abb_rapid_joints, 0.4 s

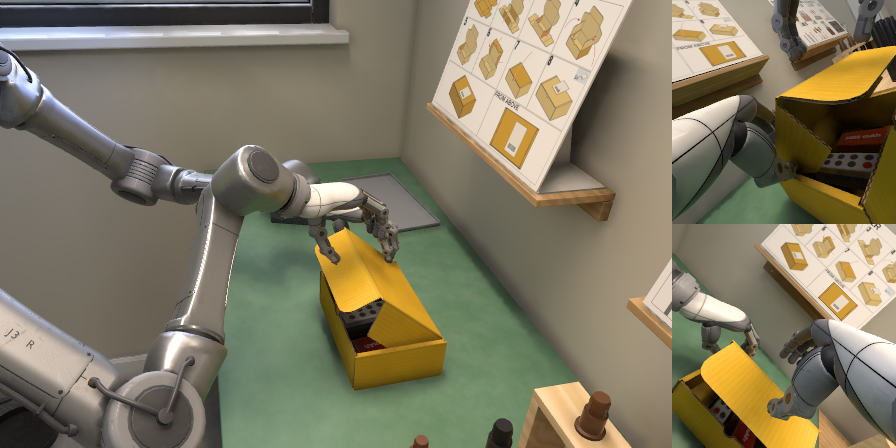R joints 43 27 -49 114 5 -80 50, 674 -38 1007, 38 1 -93, 88 29 36, 65, tips 12 10 134, 25 91 135, 6 92 135, -11 92 132. L joints 32 26 -34 92 43 -29 3, 748 55 901, 38 -46 -80, -65 49 -59, 35, tips 15 -29 133, 25 -82 136, 6 -78 135, -11 -74 131. Torso joints 752. Base. Camera 455 -781 1495, 21 83 -51, 97 -23 3
T_ROB_R: MoveAbsJ [43.1,26.7,-48.6,114.2,4.8,-79.9,49.7], vmax, fine, tool0;
T_ROB_R: g_MoveTo 64.9;
T_ROB_R: Set_thumb [12.0,10.4,133.6];
T_ROB_R: Set_index [24.7,91.5,135.3];
T_ROB_R: Set_middle [6.1,91.6,135.2];
T_ROB_R: Set_ring [-11.0,91.8,131.6];
T_ROB_L: MoveAbsJ [32.0,25.9,-34.2,91.9,43.1,-28.7,3.1], vmax, fine, tool0;
T_ROB_L: g_MoveTo 34.6;
T_ROB_L: Set_thumb [15.1,-28.9,132.9];
T_ROB_L: Set_index [24.6,-81.6,135.7];
T_ROB_L: Set_middle [6.0,-77.6,135.2];
T_ROB_L: Set_ring [-11.0,-73.8,131.0];
Set_torso [751.8];
Set_base [0.0,0.0,0.0];

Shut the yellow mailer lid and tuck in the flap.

T_ROB_R: MoveAbsJ [42.8,26.7,-48.7,113.7,4.6,-79.3,49.6], vmax, fine, tool0;
T_ROB_R: g_MoveTo 65.1;
T_ROB_R: Set_thumb [12.0,10.1,133.7];
T_ROB_R: Set_index [25.0,91.6,135.3];
T_ROB_R: Set_middle [6.1,91.8,135.2];
T_ROB_R: Set_ring [-11.0,91.9,131.6];
T_ROB_L: MoveAbsJ [32.1,25.8,-34.6,91.1,43.5,-28.3,2.7], vmax, fine, tool0;
T_ROB_L: g_MoveTo 39.6;
T_ROB_L: Set_thumb [13.1,-23.1,134.0];
T_ROB_L: Set_index [24.6,-79.6,135.7];
T_ROB_L: Set_middle [6.0,-77.3,134.9];
T_ROB_L: Set_ring [-11.0,-73.7,131.0];
